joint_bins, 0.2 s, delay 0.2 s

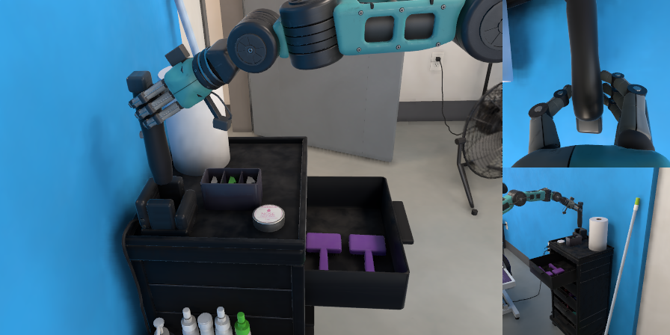R joints -50 61 40 15 19 -86, 626 597 1095, 72 48 -50, -55 84 1, 36, tips 0 -25 121, 19 24 123, 0 27 123, -19 24 123. Camera -27 872 1380, 69 -50 -52, -62 -78 -7

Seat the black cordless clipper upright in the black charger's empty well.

128 131 136 127 118 131 52 128 128 128 128 128 128 128 128 128 128 128 128
